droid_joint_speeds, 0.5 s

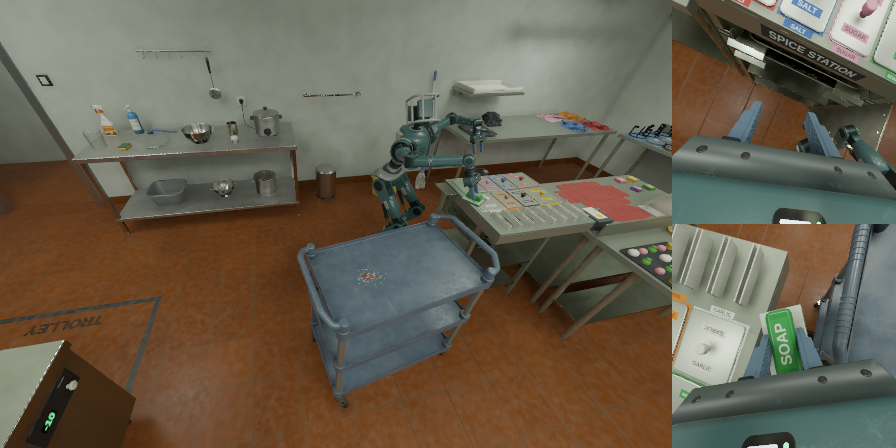R joints 118 57 -105 77 -92 76 30, 602 -410 1054, 49 -8 -87, -17 -99 0, 34. L joints 130 76 -111 117 -79 73 12, 448 297 1023, 43 -25 -87, -50 -87 1, 61. Torso joints 310. Base. Camera 708 -1904 1882, -45 62 -64, 80 60 3

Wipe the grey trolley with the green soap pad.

[0.00, 0.00, 0.00, 0.01, 0.00, 0.01, -0.01, 1.00, 0.00, 0.01, 0.00, -0.01, 0.00, 0.00, -0.02, 0.45, 0.000, -0.069, -0.112, -0.470]
